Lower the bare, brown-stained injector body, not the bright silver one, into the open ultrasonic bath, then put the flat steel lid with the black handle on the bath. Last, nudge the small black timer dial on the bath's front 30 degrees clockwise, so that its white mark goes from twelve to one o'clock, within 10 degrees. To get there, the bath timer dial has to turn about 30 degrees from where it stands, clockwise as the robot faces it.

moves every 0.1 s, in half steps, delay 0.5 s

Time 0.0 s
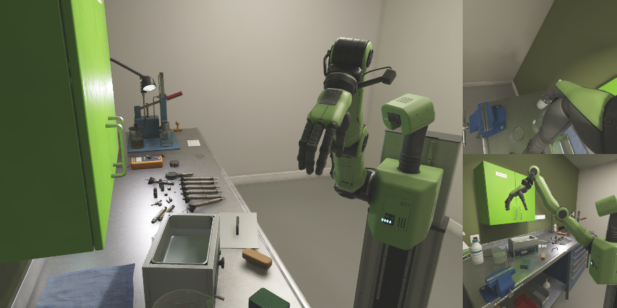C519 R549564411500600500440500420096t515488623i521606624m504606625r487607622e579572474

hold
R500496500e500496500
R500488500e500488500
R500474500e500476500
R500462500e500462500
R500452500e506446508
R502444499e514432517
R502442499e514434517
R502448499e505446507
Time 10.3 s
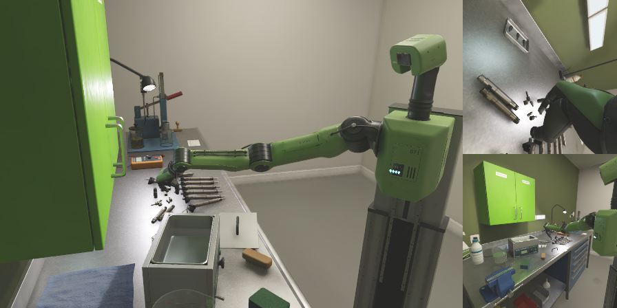C519 R441659573519588544408500539018t515524624i515570625m506543575r490540566e528613550

R498540501500496503500t500505499i500495499m500500498r500500499
R500534500500496503500t499488503i498511503m500500502r500500502e502510496
R500524500497498502500
R500514500i499508502
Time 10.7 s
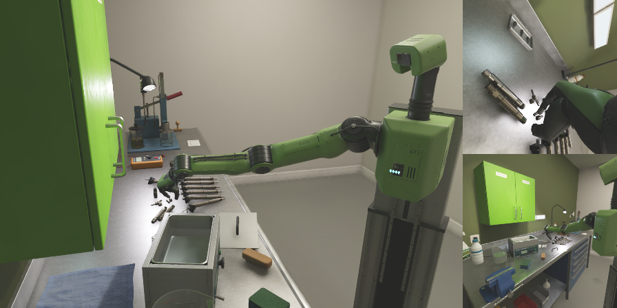C519 R441668574517588544407500538003t516533622i516561623m506543573r490540565e529616549

hold
hold
hold
Rt501499501
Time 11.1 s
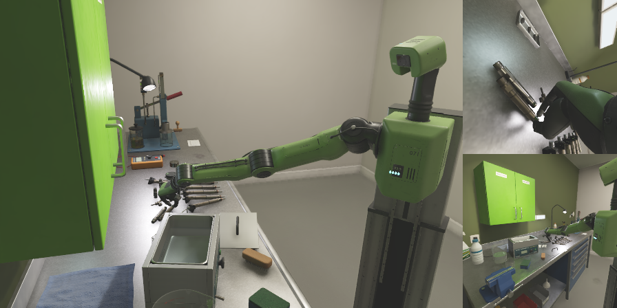C519 R441675575515589543407498536009t515530623i515564624m506543574r490540565e529618548

Rt501503501i500497500
Ri500496500
R500502500t500505500i500496500
Rt500506500i500496500
Rt500506500i500496500
Rt501505500i500496500
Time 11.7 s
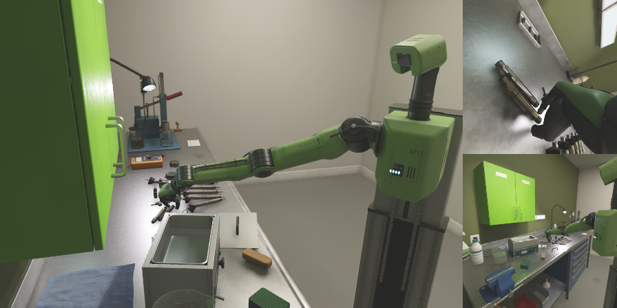C519 R441676574514590542407498535013t515527624i515566625m506543574r490540566e529618547

Rt501506500i500495500
Rt501503499i500499499
Rt502508498i501494498m500500499r500500499
Rt502513496i502489496m500500497r500500497
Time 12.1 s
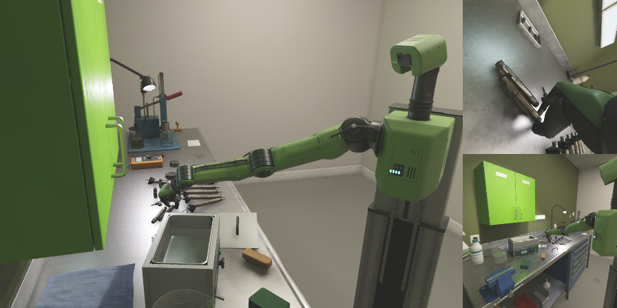C519 R441676574514590542407498536005t514532625i515561625m506543574r490540566e529618547

Rt503515494i503486495
R502500499t503515495m500500497r500500497
R503500498501504502500t503513496i502488496m500500497r500500497
R507500495501506502500t502511497i501489497m500500497
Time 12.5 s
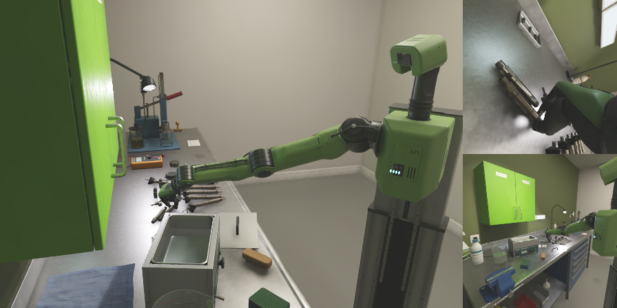C519 R441676574514590542407498536003t514534625i516560625m506543574r490540566e529618547

R508498494500508500500t501510497i500490497m500500497r500500497
R513498494499512498500t501509497i500491497m500500497r500501497
R516498491497514500500t501506498i500493498m500500497
R518498490497516500500i501493498m500500497r500501498
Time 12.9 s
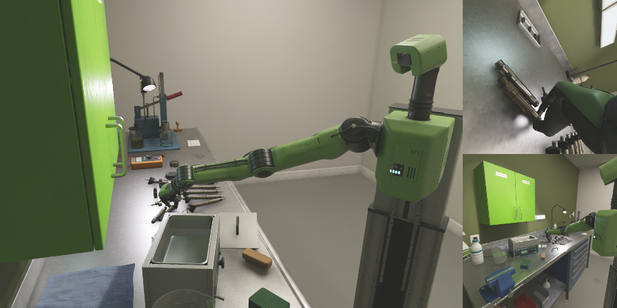C519 R441676574514589542407498537001t514535624i517559625m507544570r490540562e530618548

R518498490499514498500m500501498r500501499
R517498493499512498500
R511498495500510500500
R508500497498508501500
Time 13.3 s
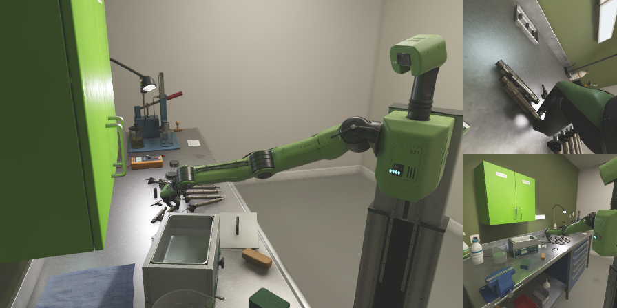C519 R444676573518590540410498544002t514535624i516559625m507544567r490541558e530620548

R506500498
R503498498501502502500
hold
hold
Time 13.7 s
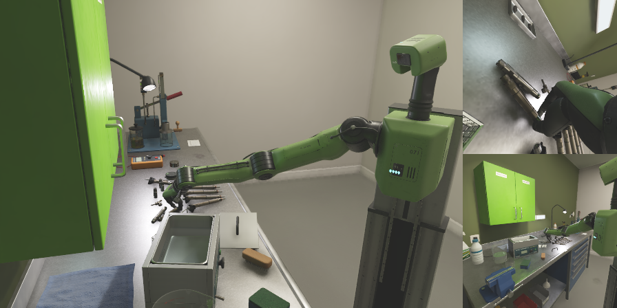C519 R447676571522590538415499552002t514535624i516559626m507545565r490542557e531621548

hold
Rt500504499i500497499
Rt501500500i500499500
Rt500498500i500502500
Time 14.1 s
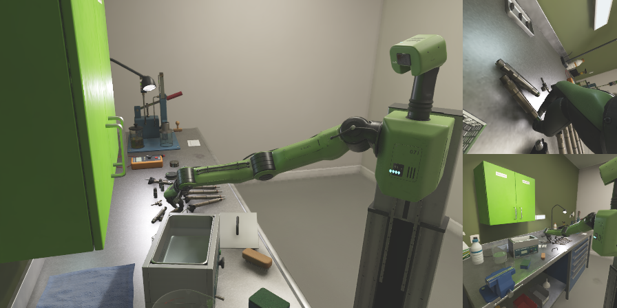C519 R448676571522590537416498554003t514534624i516559626m507545565r490542557e531621549

Rt500497500i500503500
Rt500496500i500504500
Rt500494500i499506500m500500502r500499502
Rm500499505r500499505
Rm500500504r500499505
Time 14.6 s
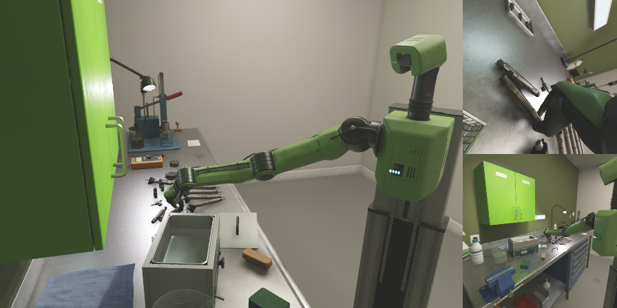C519 R447676571522590537416498554004t515533625i515560626m507545565r490542557e531621549

Rm500499507r500499506
Rt501500500
R499500498498500501500
R497498495496502501500m499500502r500500501
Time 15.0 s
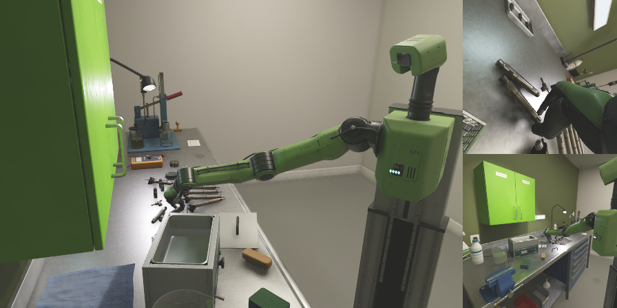C519 R447676571522590537416498554013t514528625i515566626m507544567r490541559e531621549

R494498487494502502500r500500501
R488496479493500505500
R483498473490498507500
R481498469489498508500
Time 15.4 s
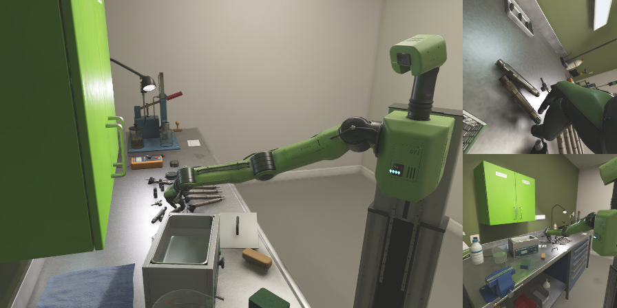C519 R447676571522590537416498554014t515527624i515567626m507543573r490540565e531621549

R481500469490498510500
R484500474491498509500
R487502482492500506500
R492502489492500503500
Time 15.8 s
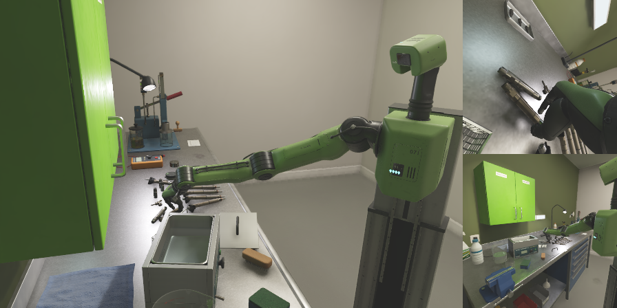C519 R445676567519593532416499554014t515527624i515567626m506543574r490540566e530620546

R495502493
hold
hold
hold
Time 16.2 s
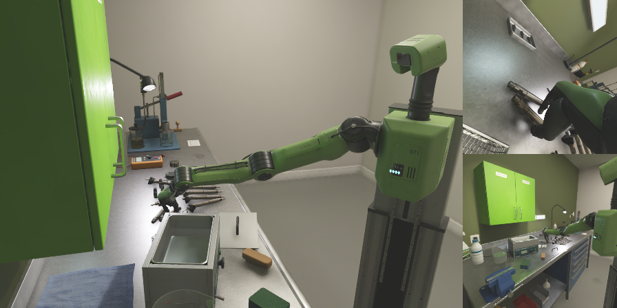C519 R441676562514596526415498553014t515527624i515567626m506543574r490540566e529619544

hold
Rt501505500i501494500
hold
Rt500505500i500494500
Rt500505500i500494500
Rt500503500i500494500
Rt501500500i501493500
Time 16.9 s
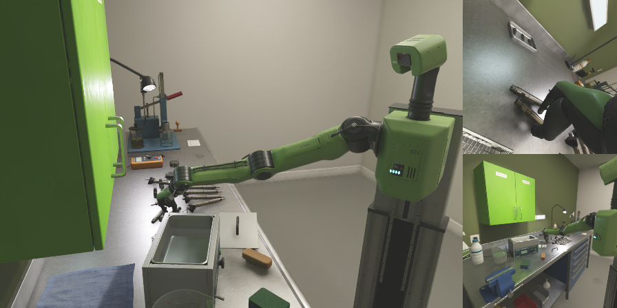C519 R441676560513596524415498553013t515527625i515567626m506543574r490540566e528618543

R500502500t502511497i502489496m500500499r500500499
Rt503522492i504480491m500500497r500500497
Rt504532487i505474486
Rm500500497r500500497
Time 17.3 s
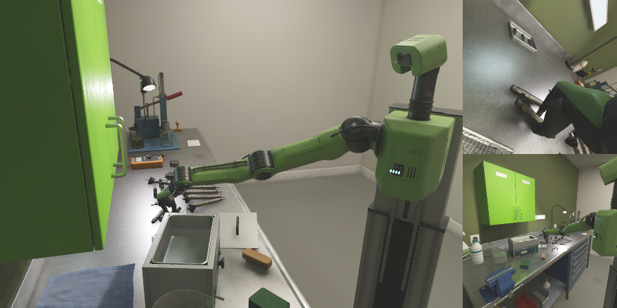C519 R441676560513596524415498553006t514531625i515560626m506543574r490540566e528618542

R500496500i504473487m500500497r500500497
R500488500t503522492i503481492m500500497
R500472500502500499500t502514496i501488496m500500497r500500497
R500456500504500499500t503516495i501486495m500500497r500500497
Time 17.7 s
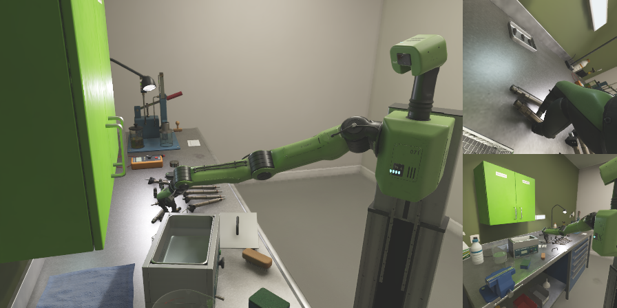C519 R441676560513596524415498553004t515532624i517557625m506543572r490540564e529618543

R502440499506498498500m501500497
R502428499508496497500m501500497r500501497
R501414494509494499500t503518494i502482493m500500497
R505402489511494502500t504521493i503479491m500501498
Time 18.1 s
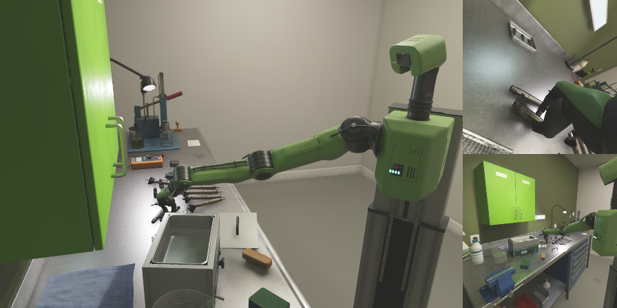C519 R440674560514596524416499553003t514532624i520558626m506544568r490540561e528618543

R510396479510492503500t504524492i503477490m500501498r500501499
R517398461508490501500t504526490i503474488r500502499
R526408443504488499500t505528488i499472485
R533422425499488498500t507528488i501471485
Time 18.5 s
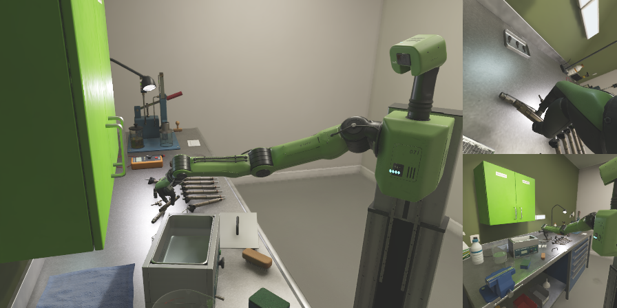C519 R440659560514594530414497551004t515532624i517559626m507544565r490541557e528616546

R537438413495486496500i504472486
R540452406493484493500
R539460399490480492500
R534466395488476494500
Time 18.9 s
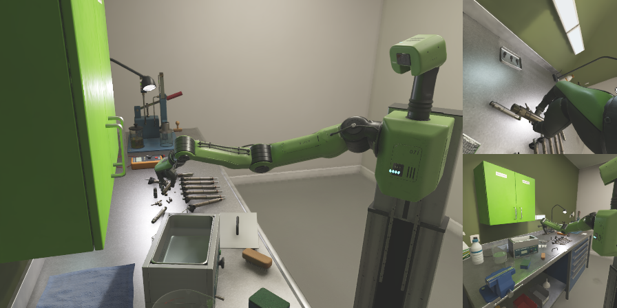C519 R443638553510593536411492544003t514533624i517558626m507545563r490543556e528614549

R530468393488474494500
R526470394487474495500
R525472392485474493500
R525476392485474493500t502528488
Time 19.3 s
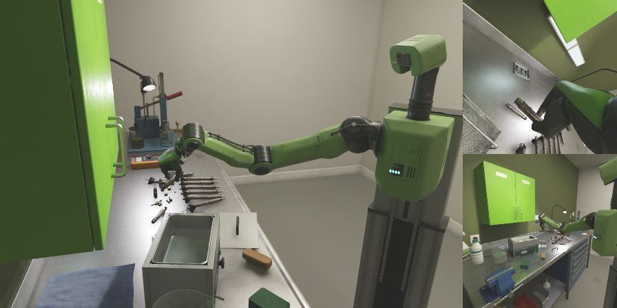C519 R451627533509594533406497533004t517533625i516558626m507545563r490543556e527615543

R528480390487474495500
R529486392488476496500
R532490392488478496500
R532494392488478496500
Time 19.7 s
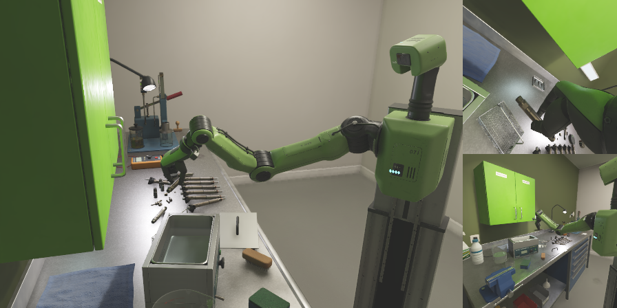C519 R457621510507596526401504514004t518533625i516558626m507545563r490543556e527615530

R530498393488480496500t501528488
R531502398488480496500
R529510412490484497500
R522522431494486499500
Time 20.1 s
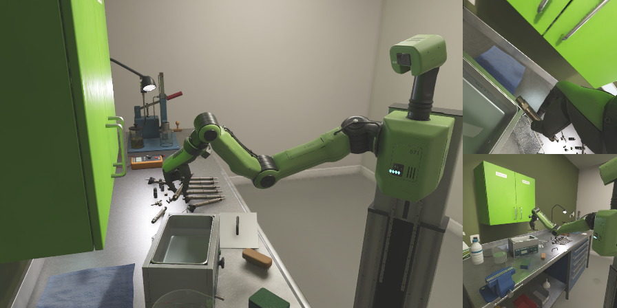C519 R463618487507598518400508496004t518533624i516558626m507545563r490543556e528615515

R512526455497490500500
R506526477
R501518492500498500500
R502508496
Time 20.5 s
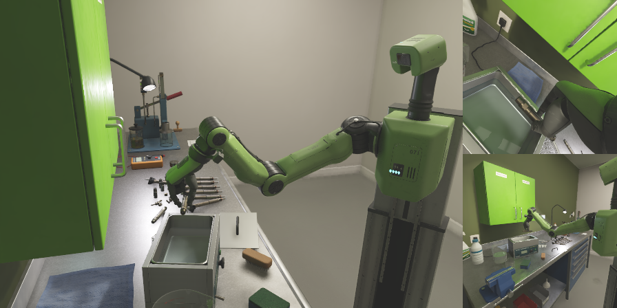C519 R469620466507599511402509481004t517533624i516558626m507545563r490543556e532615503

R502500499
hold
Rt501528488
R500502500
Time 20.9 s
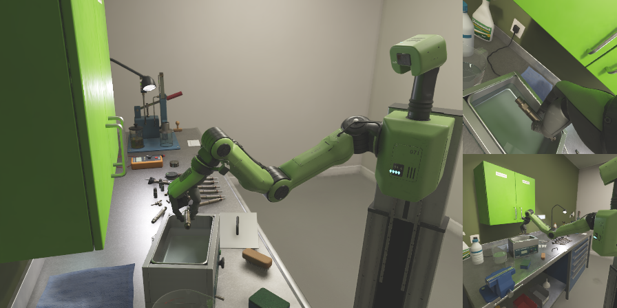C519 R471625459507599510403509476004t517533624i516558626m507545563r490543556e535618500

R500512500
R502526499
R502542499503502500500
R500558500
R500568500
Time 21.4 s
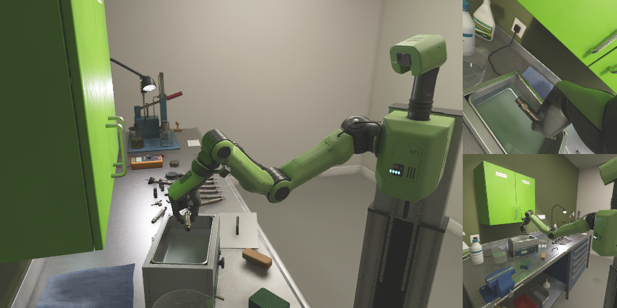C519 R471625459507599510403509476004t516533624i516558626m507545563r490543556e535619500

R500572500503500500500
R502568499
R503560500
R501552502t503530488i506471486
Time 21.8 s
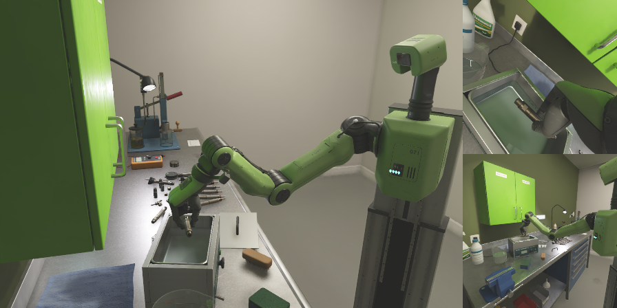C519 R471633459507599511403509476004t515533624i516558626m507545563r490543556e536623502

R500542500500502500500
R500534500
R500528500
R502520499
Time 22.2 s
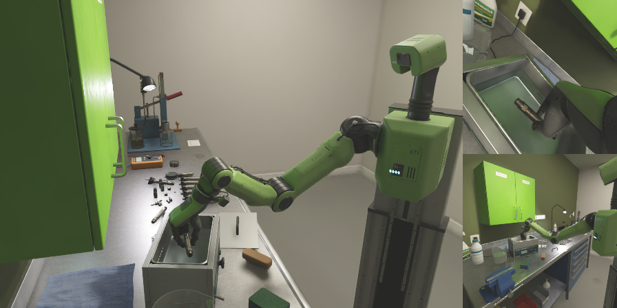C519 R471648459507599513403510477004t515533624i516558626m507545563r490543556e539631505

R502510499
hold
hold
Rt503527489i505474488m500500501r500500501
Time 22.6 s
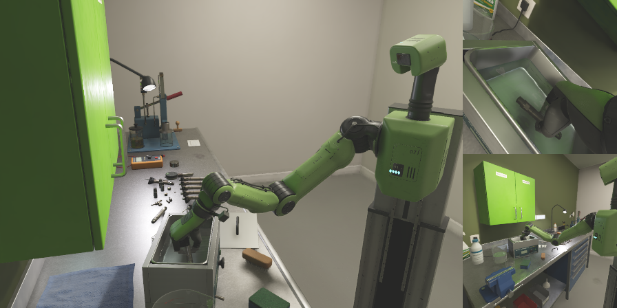C519 R471657459507599513403510477003t515533625i516558626m507545563r490543556e541634506

Rt501512495i502489495m500499505r500498504
R500500500t500496499i500507499m499499510r500499505
R500498500t500490500i499513500m499500507r500497507
Rt500489500i499514500m500500503r500498507
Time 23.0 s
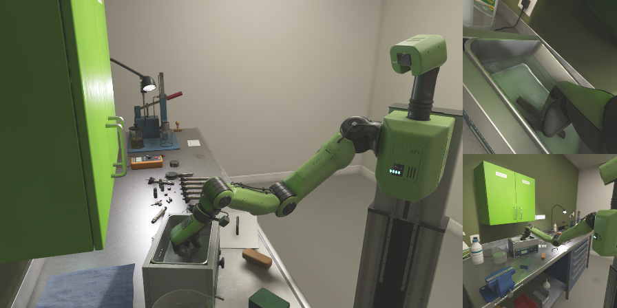C519 R471659459507599513403509477003t515533625i516558626m507545563r490543556e541634506

Rm500500502r500499505
Rt500497500i500504500m500500502r500500503
Ri500499500
Rm500500502
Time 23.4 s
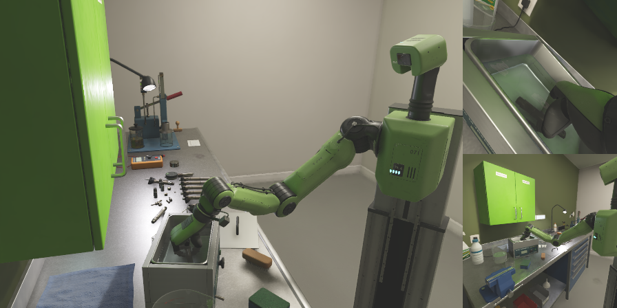C519 R471659459507599513403510478006t515531624i516561625m506543570r490542560e541634507

hold
R500500497
hold
R499502498
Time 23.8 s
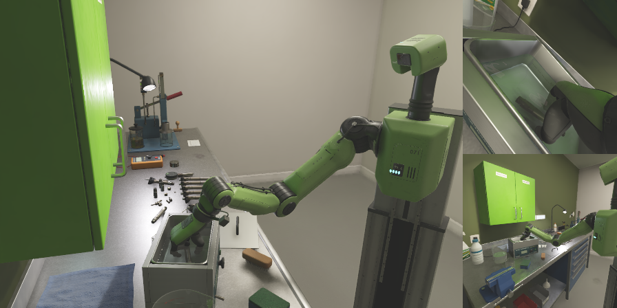C519 R471658459507599513403509478022t515522624i515573625m506544572r490540566e541634506

hold
hold
R500500500
R500494500e501496502
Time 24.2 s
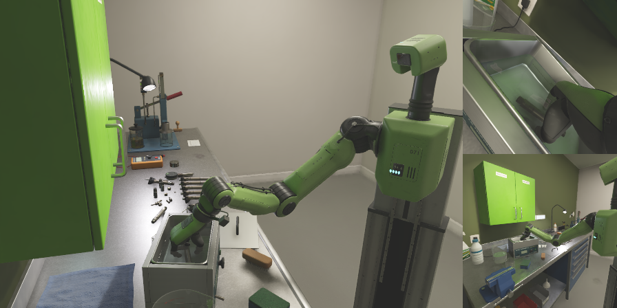C519 R471658459507599513403510477020t515522624i515572625m506543574r490540566e541634506

R500482500e501484502
R500468500e501470502
R502458499e500460500
R502448499e499456498
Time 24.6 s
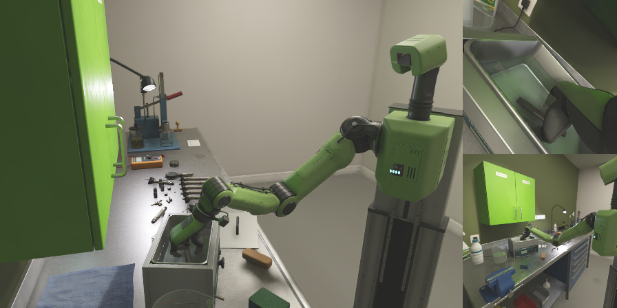C519 R471658459507599513403509477020t515522624i515571625m506543574r490540566e541634506

R502452499e499458498
R500458500e500460500
R500460500500500500500e500460500
R500462500e500460500
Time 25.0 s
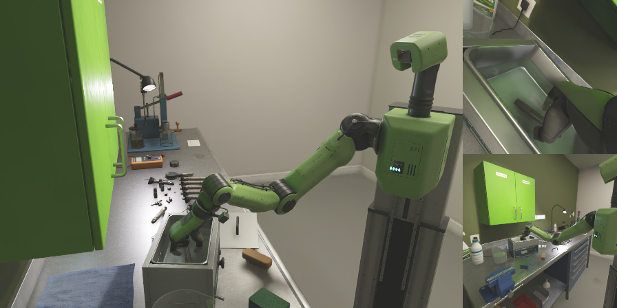C519 R471654459507599513403510477020t515522624i515571625m506543574r490540566e541628506

R500460500e500460500
R500460500e500460500
R500460500e500460500
R500462500e501460502
